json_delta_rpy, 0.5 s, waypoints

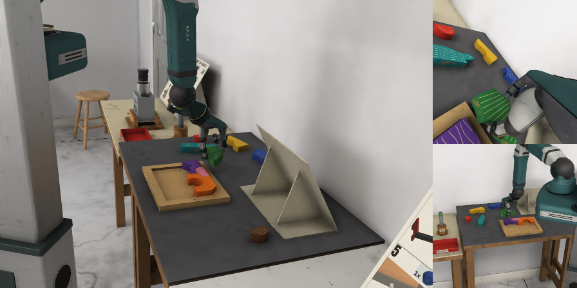R 442 -344 70, 3 -7 -100, 75 -66 7, 35, tips 15 11 124, 15 78 125, 6 44 64. Base. Camera -734 -574 557, 92 18 -36, 20 -98 4

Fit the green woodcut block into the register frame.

{"arm": {"position": {"x": -61.7, "y": 78.7, "z": 8.0}, "rotation": {"roll": -7.1, "pitch": -0.7, "yaw": 7.2}, "grip": 0.21, "thumb": {"thumb_x": 0.3, "thumb_y": 13.0, "thumb_z": -1.0}, "index": {"index_x": 1.4, "index_y": -11.8, "index_z": -1.7}, "middle": {"middle_x": 0.0, "middle_y": -0.1, "middle_z": -0.2}}, "base": {"forward": 0.2, "left": 0.0, "turn_left": 0.0}}
